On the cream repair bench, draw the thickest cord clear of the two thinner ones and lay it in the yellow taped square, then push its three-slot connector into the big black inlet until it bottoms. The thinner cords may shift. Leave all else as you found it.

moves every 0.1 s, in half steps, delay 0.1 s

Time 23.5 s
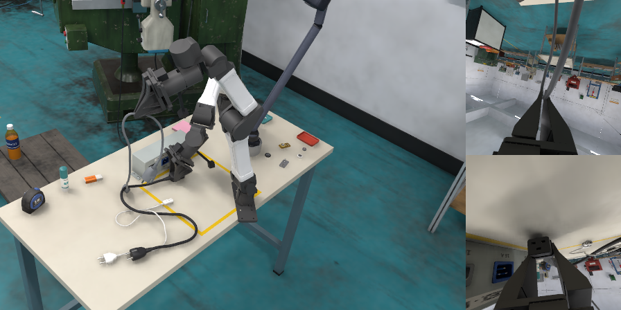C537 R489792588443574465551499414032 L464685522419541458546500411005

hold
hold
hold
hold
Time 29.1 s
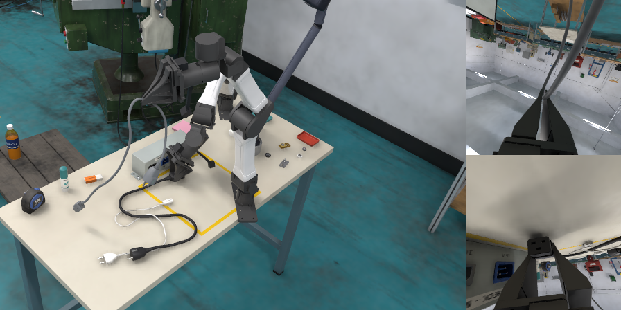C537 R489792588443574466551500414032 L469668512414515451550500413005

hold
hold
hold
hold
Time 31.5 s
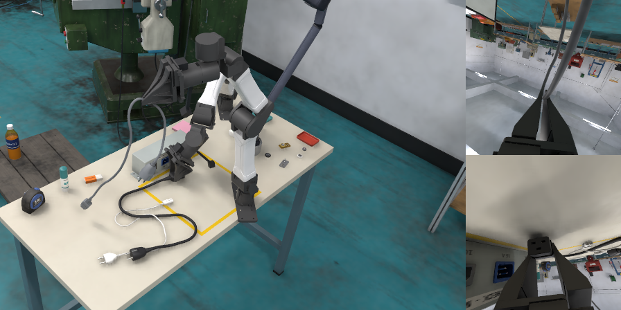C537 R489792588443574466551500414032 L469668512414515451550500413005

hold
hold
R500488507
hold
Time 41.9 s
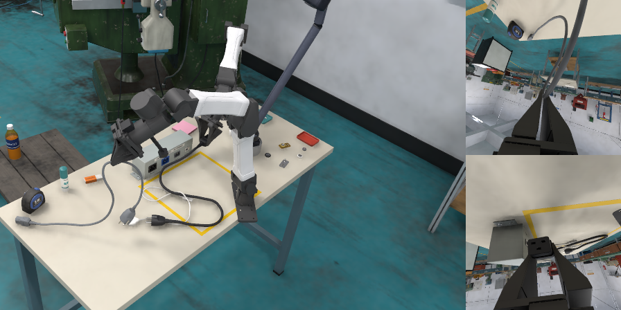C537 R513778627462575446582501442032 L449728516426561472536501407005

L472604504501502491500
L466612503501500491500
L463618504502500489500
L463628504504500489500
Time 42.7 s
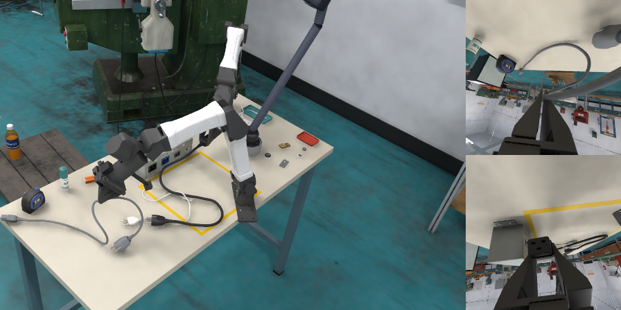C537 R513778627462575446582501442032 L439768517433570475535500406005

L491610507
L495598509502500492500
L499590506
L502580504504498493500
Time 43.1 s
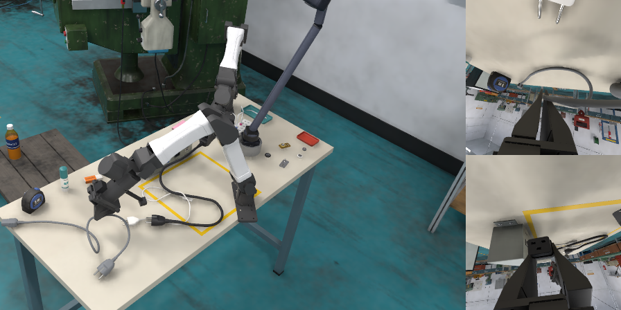C537 R513778627462575446582501442032 L436785517435572476535500406005

L508568502
L509548505
L509532505501498494500
hold
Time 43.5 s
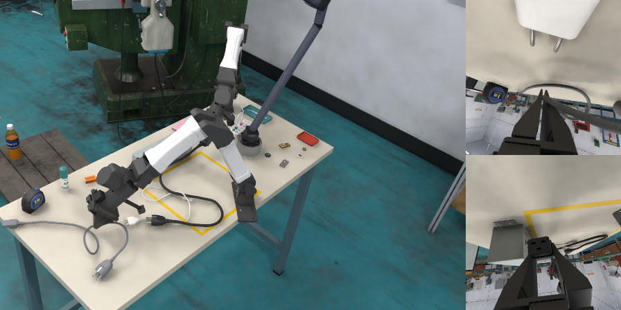C537 R513778627462575446582501442032 L436791518436573476535501406005

hold
hold
L513518513501502494500
L520514528502506492500
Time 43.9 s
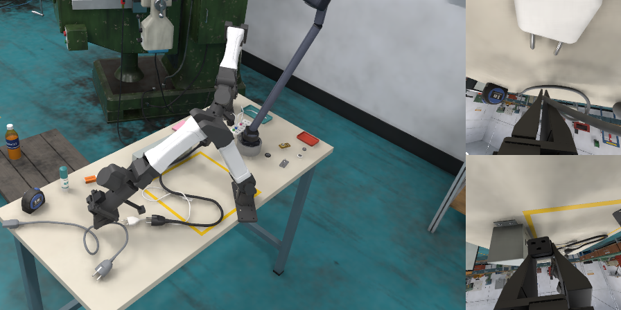C537 R513778627462575446582501442032 L436792518436573477535501406005

L532510547502512492500
L539500563501518494500
L539492572500520496500
L531492569498520499500
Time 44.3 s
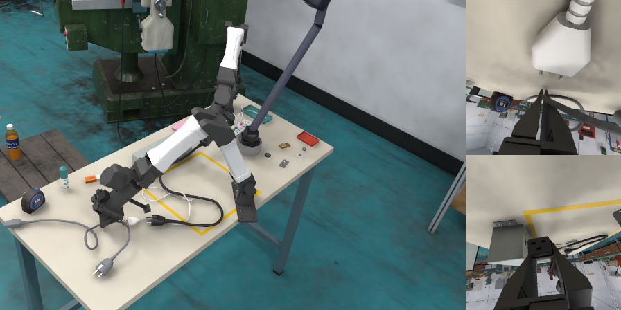C537 R513778627462575446582501442032 L441795526438576483528501404005

L527498560500518500500
L525504548500514500500
L518504529
L509502517500506500500
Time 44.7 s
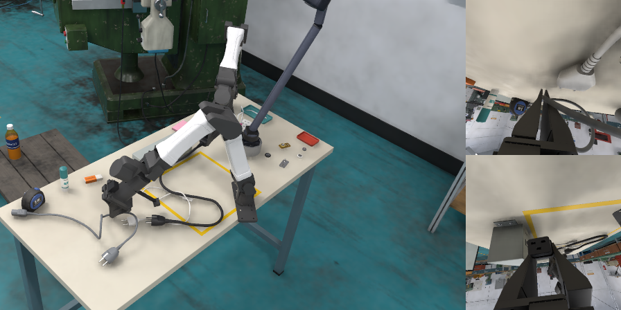C537 R513778627462575446582501442032 L445795535437576488519500402005

hold
hold
L501494505500502500533
hold
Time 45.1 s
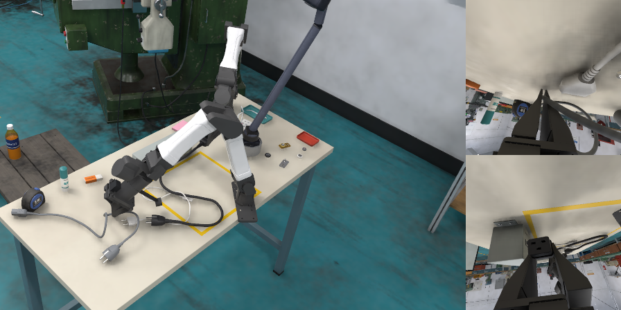C537 R513778627462575446582501442032 L446795536437577488518500402005

hold
hold
L503494495
L509478496496502500500
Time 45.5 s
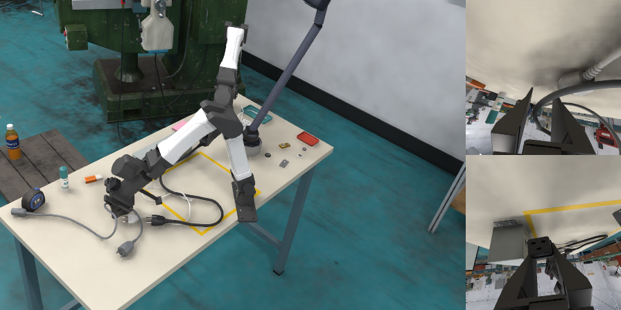C537 R513778627462575446582501442032 L446795538437577490517502401038

L518456497496504500500
L535426507497512501500
L553404513498520503500
L577406520498530503500
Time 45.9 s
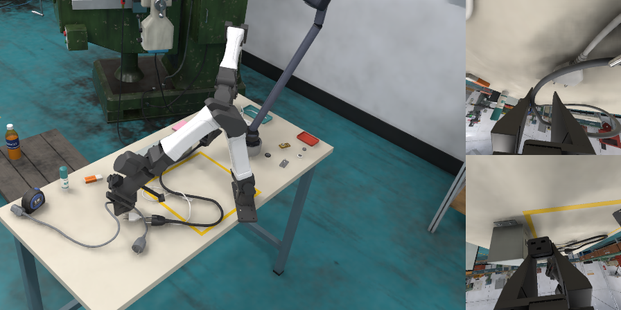C537 R513778627462575446582501442032 L451785539437577494510501401038

L599430526499538502500
L618464533501542498500
L625486537502544497500
L627502540501544498500
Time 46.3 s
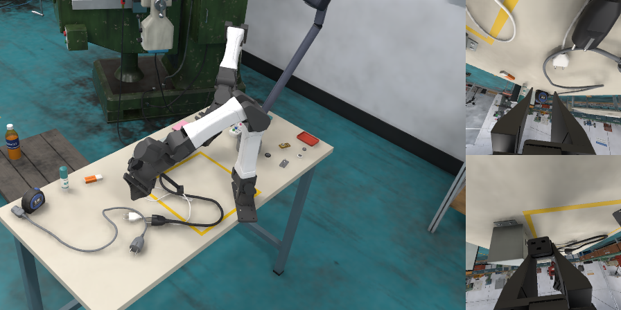C537 R513778627462575446582501442032 L470775544436576510485500401038

L624510541501544498500
L628516543501544498500
L627520545501542498500
L608520541502536501500
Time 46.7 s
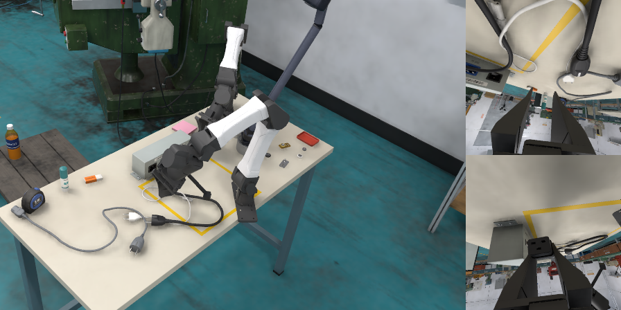C537 R513778627462575446582501442032 L490777550441577524461499408038

L583516533502528501500
L552510522
L525506513503508499500
hold
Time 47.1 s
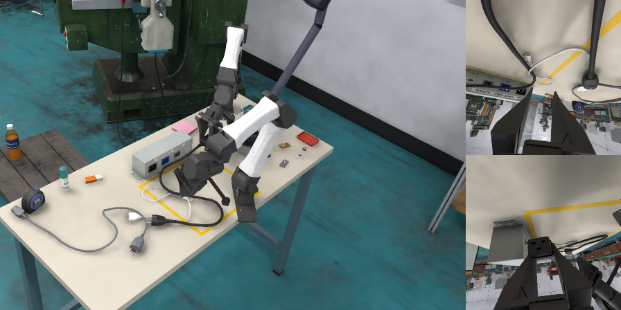C537 R513778627462575446582501442032 L503779555445577533447499415038

L506504506
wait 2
L509516505503506499492
L512530507503514499500
L515548509503520499500
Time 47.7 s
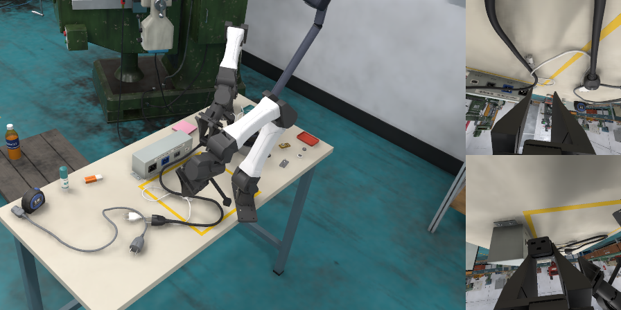C537 R513778627462575446582501442032 L504781555446577535444499417038

L514556511503524499500
L511554509503520499500
L506546506503514499500
L503536502
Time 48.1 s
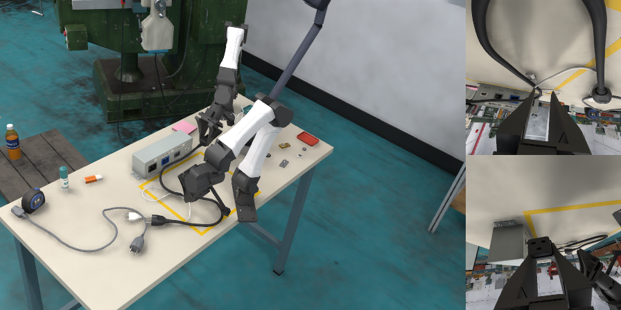C537 R513778627462575446582501442032 L506790557452577542434500425030

L503528502
L502518504502502501500
hold
hold
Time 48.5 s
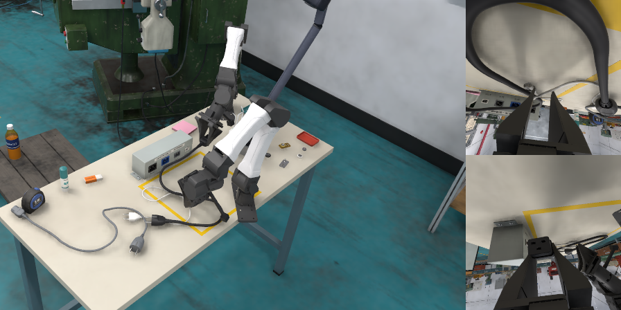C537 R513778627462575446582501442032 L506793557453577543433500426030

hold
L501504503502500501470
hold
hold
hold
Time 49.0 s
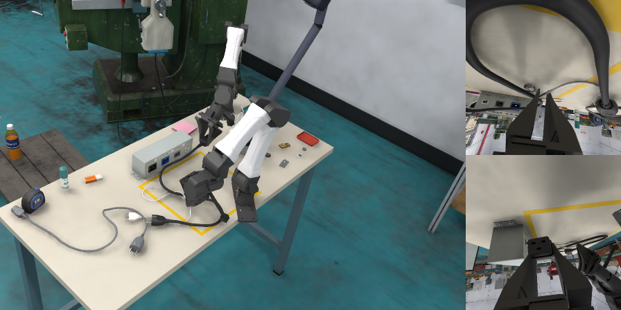C537 R513778627462575446582501442032 L506793557453577543433500426002

hold
hold
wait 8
L499500502
L497480501502496504500
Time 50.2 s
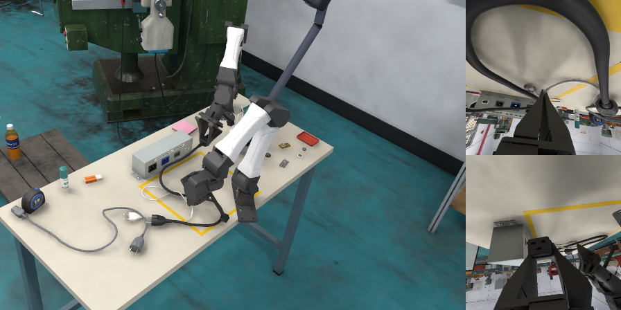C537 R513778627462575446582501442032 L506793557453577543433500426002

L492454498503492507500
L483416493503486511500
L474384489504480516500
L471368490505476519500
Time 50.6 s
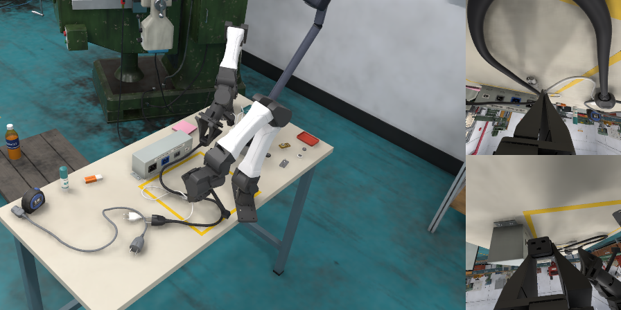C537 R513778627462575446582501442032 L504781556446574540439499421002

L473370491506476517500
L472372488507476516500
L469370486506478517500
L464370486508476518500
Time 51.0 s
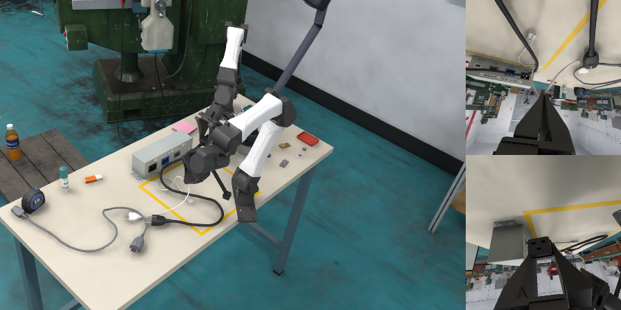C537 R513778627462575446582501442032 L500762554435568534450496413002

L464370486508476518500
L464370486508476518500
L462370486508476518500
L460370488509476517500
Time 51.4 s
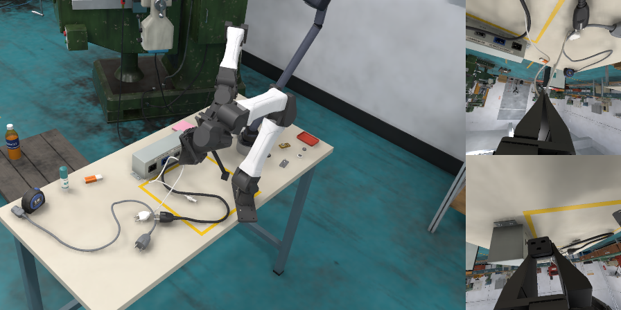C537 R513778627462575446582501442032 L493739550423559525465494407002

L459372490508478518500
L457370486508478518500
L456372483505476519500
L455370482505476519500
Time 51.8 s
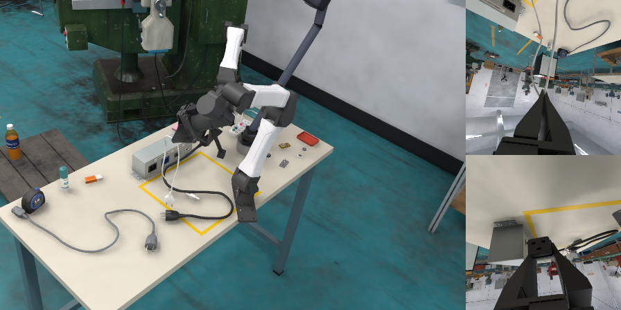C537 R513778627462575446582501442032 L485713547414549514482496402002

L455370482505476519500
L453366481505476519500
L455374482503476518500
L464396486505480515500
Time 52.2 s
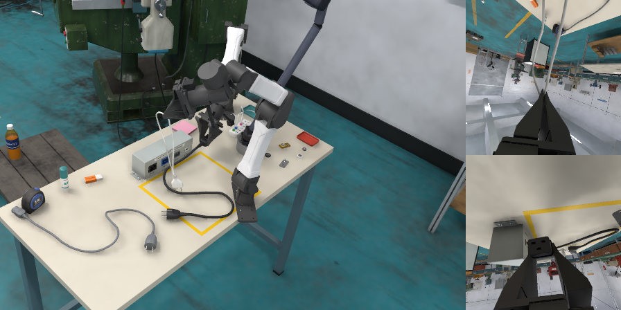C537 R513778627462575446582501443032 L478693544408540503496498400002

L476424490506484510500
L487458495
hold
hold
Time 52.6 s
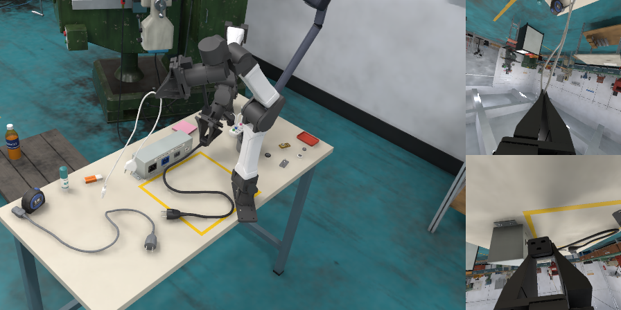C537 R513778627462575446582501443032 L474680542406534496505500400001

hold
hold
hold
hold
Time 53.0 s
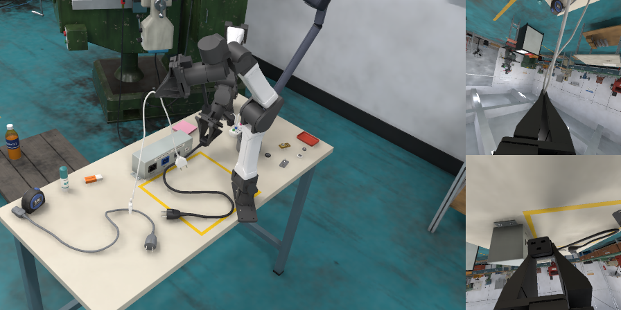C537 R513778627462575446582501443032 L474680542406534496505500400001

hold
hold
hold
hold
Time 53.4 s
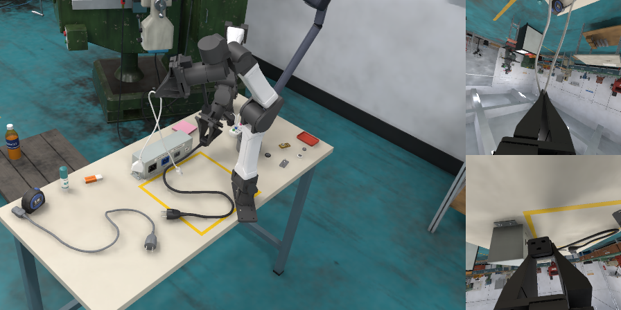C537 R513778627462575446582501443032 L474680542406534496505500400001

hold
hold
hold
hold
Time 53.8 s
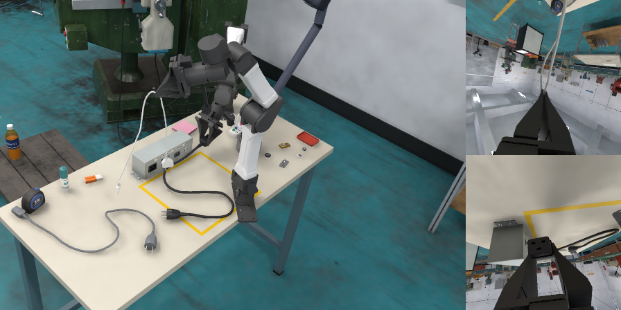C537 R513778627462575446582501443032 L474680542406534496505500400001

hold
hold
hold
hold
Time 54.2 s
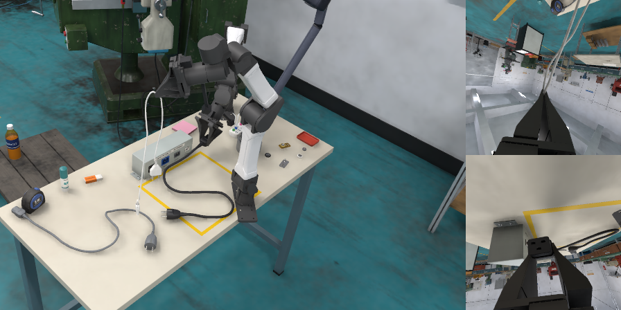C537 R513778627462575446582501443032 L474680542406534496505500400001

hold
hold
hold
hold
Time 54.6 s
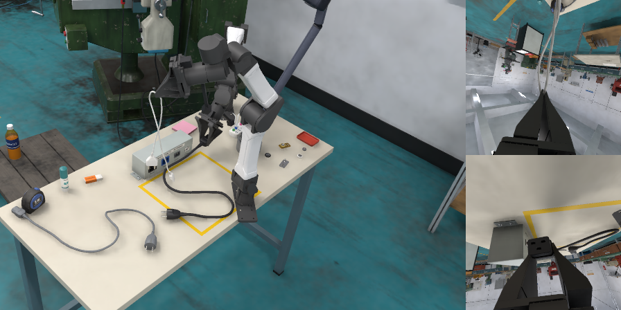C537 R513779627462575446582501443032 L474680542406534496505500400001

hold
hold
hold
hold
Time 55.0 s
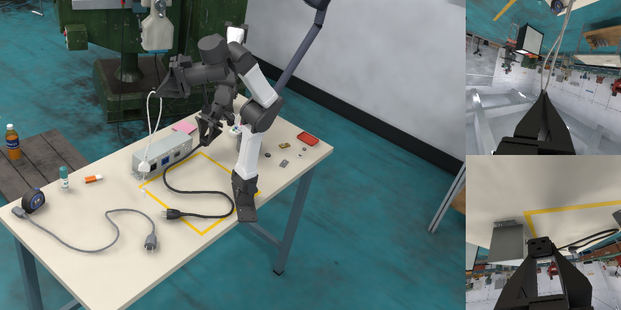C537 R513779627462575446582501443032 L474680542406534496505500400001

hold
hold
hold
hold
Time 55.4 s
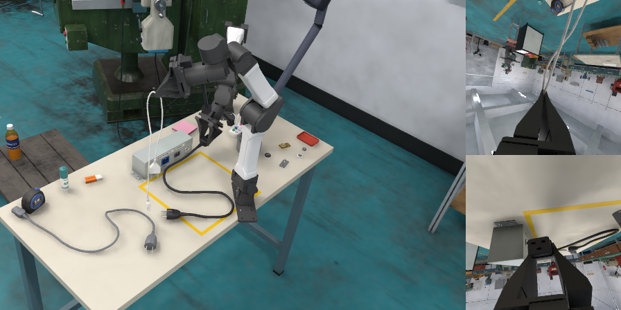C537 R513779627462575446582501443032 L474680542406534496505500400001

hold
hold
hold
hold
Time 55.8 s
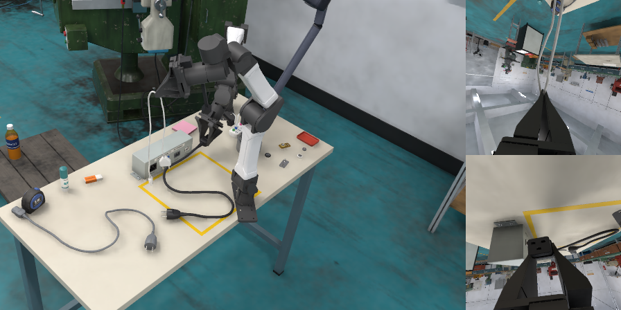C537 R513779627462575446582501443032 L474680542406534496505500400001

hold
hold
hold
hold
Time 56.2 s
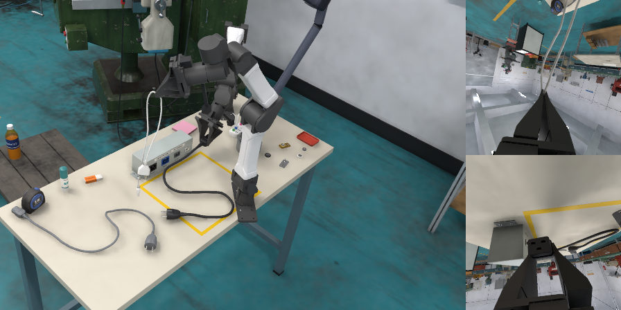C537 R513779627462575446582501443032 L474680542406534496505500400001

hold
hold
hold
hold
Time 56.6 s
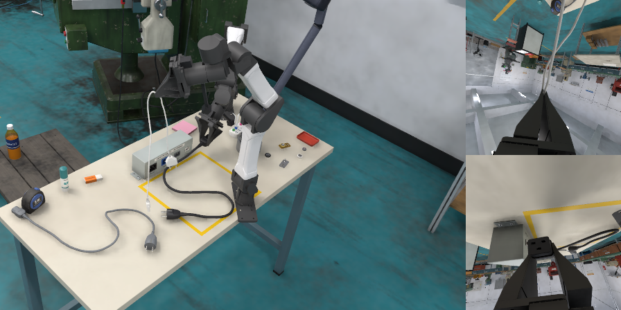C537 R513779627462575446582501443032 L474680542406534496505500400001

hold
hold
hold
hold
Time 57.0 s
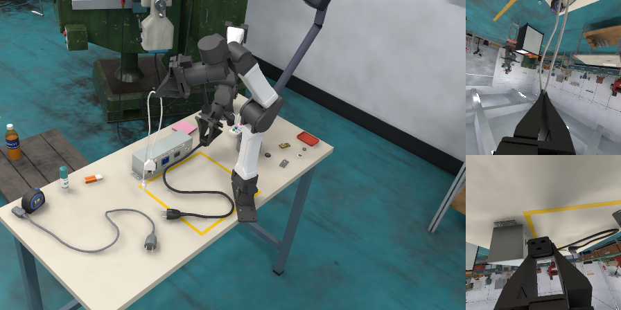C537 R513779627462575446582501443032 L474680542406534496505500400001

hold
hold
hold
hold
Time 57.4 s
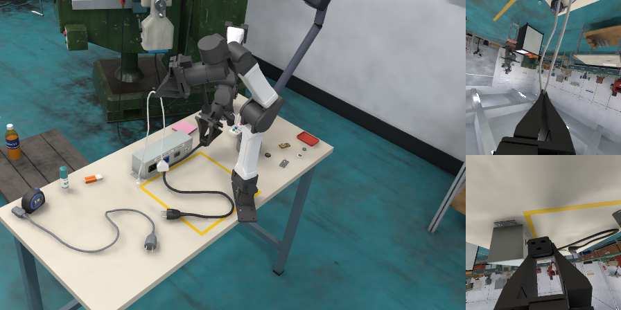C537 R513779627462575446582501443032 L474680542406534496505500400001

hold
hold
hold
hold
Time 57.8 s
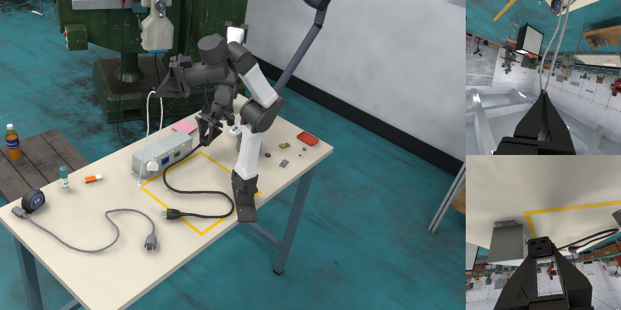C537 R513779627462575446582501443032 L474680542406534496505500400001

hold
hold
hold
hold
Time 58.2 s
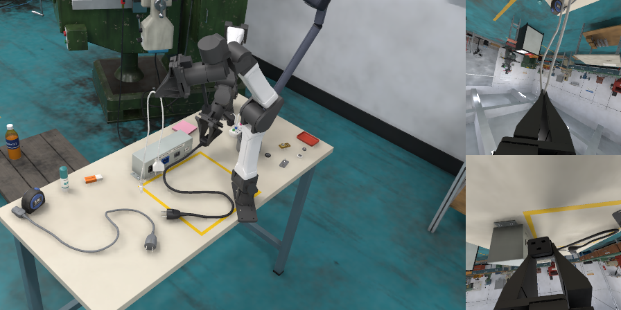C537 R513779627462575446582501443032 L474680542406534496505500400001

hold
L481510489501492498500
L461522475502482497500
L437542461501472494500
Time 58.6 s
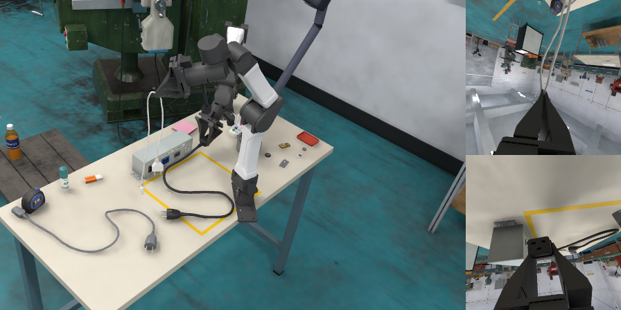C537 R513779627462575446582501443032 L471681540407535491509500400001

L421556449502464492500
L414570445503460490500
L418580447504462489500
L426592452505466487500
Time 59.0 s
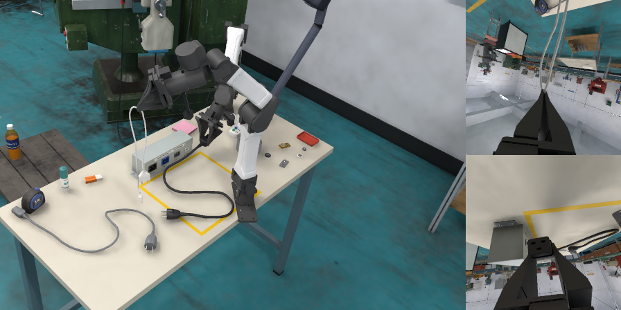C537 R513779627462575446582501443032 L459692531413541473530501405001

L436604455505470487500
L450614463508476486500
L460620469509478485500
L467626473509480485500
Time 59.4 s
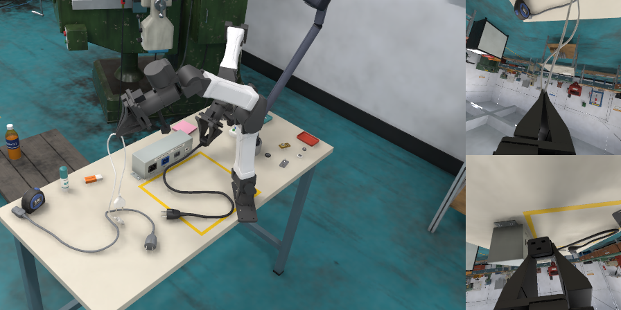C537 R513779627462575446582501443032 L450710524423550460547501412002

L469632474509482485500
L474634478510484483500
L477634477510484483500
L480636479509486485500
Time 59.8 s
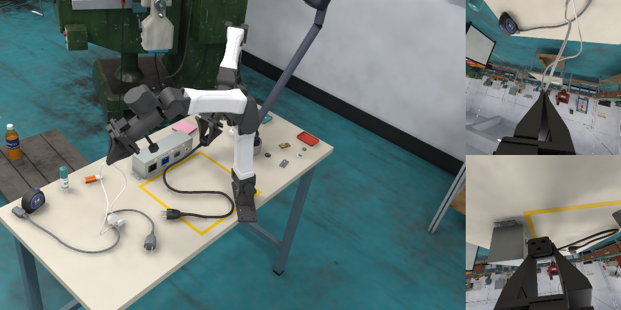C537 R513779627462575446582501443032 L445733519433559455557501418002

L482636483511486486500
L487636487510488487500
L489636491510490487500
L494638494507490488500
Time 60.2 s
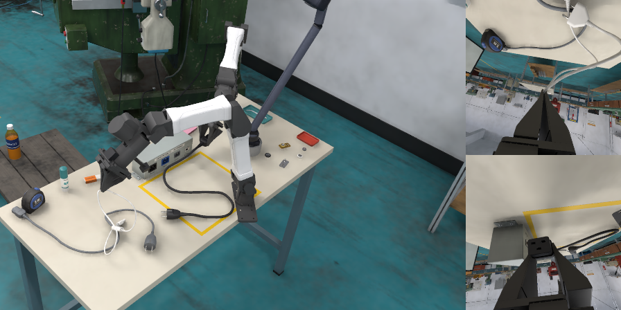C537 R513779627462575446582501443032 L442756515442567454563501422002

L496638495507490488500
L501628494506492490500
L499612497507494492500
L500596500
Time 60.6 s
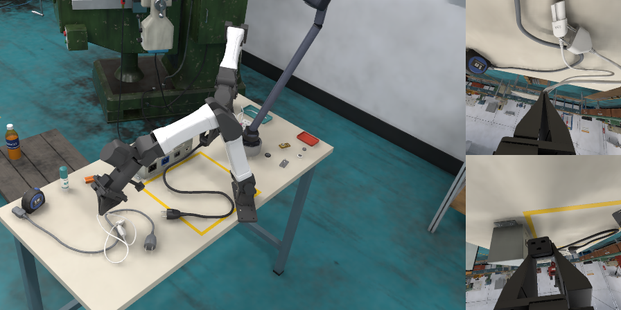C537 R513779627462575446582501443032 L441778514448572454567500425002

L501584498502496497500
L504572498502498497500
L505558499
L504540500502498497500
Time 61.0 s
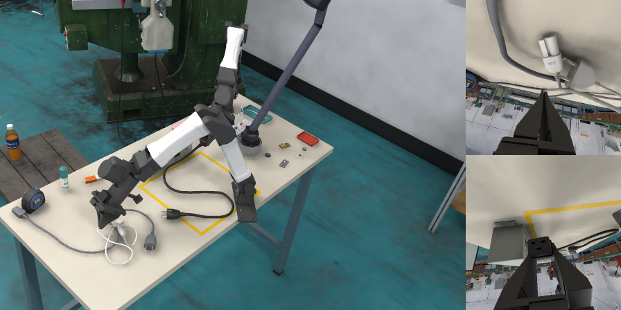C537 R513779627462575446582501443032 L441790514449573454567501426002

hold
hold
hold
L504516498501498498540
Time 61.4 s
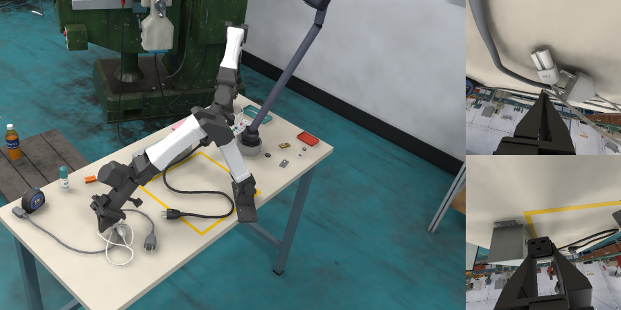C537 R513779627462575446582501443032 L441792514450574455567500426002

L504516498501498498540
L504516500501498498540
hold
hold
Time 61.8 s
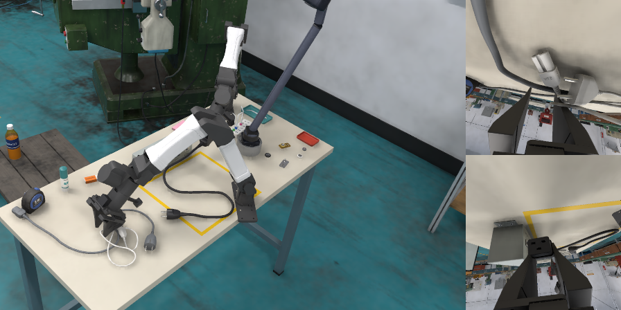C537 R513779627462575446582501443032 L441792514450573455567501426056

hold
L505512499
L511494502502500497500
L519470507502502497500
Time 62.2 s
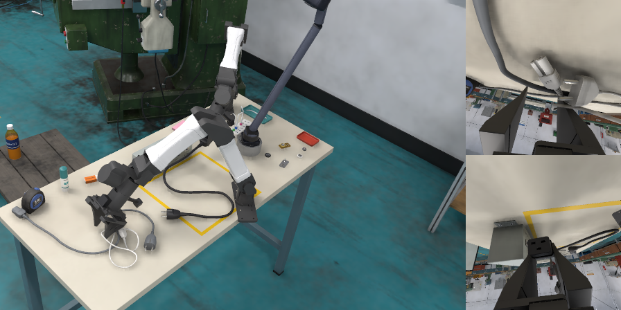C537 R513779627462575446582501443032 L441792514450574455567501426056

L536430514501508498500
L550394518498514503500
L573390529497522505500
L593416539498528503500
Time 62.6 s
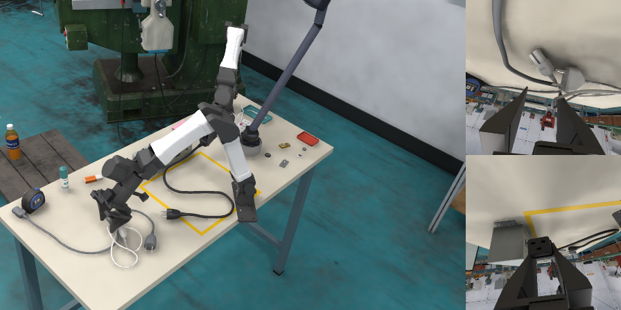C537 R513779627462575446582501443032 L448781517448575458563500422056

L610456549501534498500
L619486554502536497500
L619506559502536497500
L619516559502534497500
